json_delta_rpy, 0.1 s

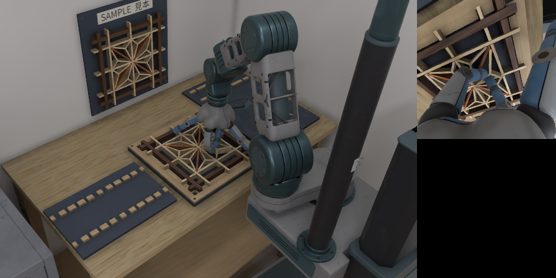R 398 104 848, -4 5 -100, -46 88 6, 0, tips 0 -11 158, 129 0 133, 0 8 157, -126 0 136. Base. Camera -408 785 1759, 59 -49 -64, -60 -80 5

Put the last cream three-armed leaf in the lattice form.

{"arm": {"rotation": {"roll": -0.4, "pitch": -0.1, "yaw": 0.1}}}
